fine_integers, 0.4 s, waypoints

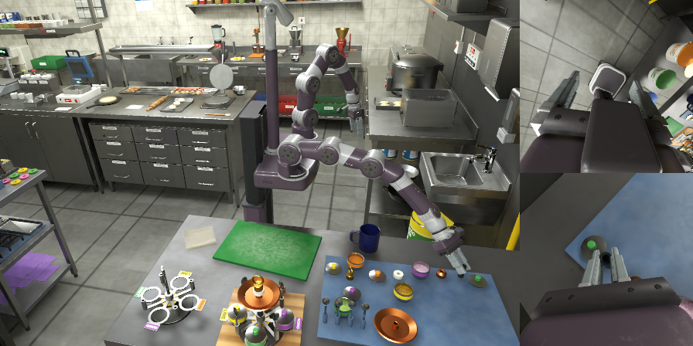R 709 -414 60, 56 -48 -68, -66 -75 -1, 19. L 318 388 233, 18 -11 -98, 32 -93 16, 94. Base. Camera 275 -1512 1041, -23 84 -50, 97 23 -5
70888,-41374,6006,24770,-9356,10912,1870,31847,38775,23321,29501,5154,2471,9400,0,0,0

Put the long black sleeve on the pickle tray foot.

58914,-45417,12014,23453,-11372,10148,0,31809,38791,23327,29505,5153,2494,9400,8,0,1
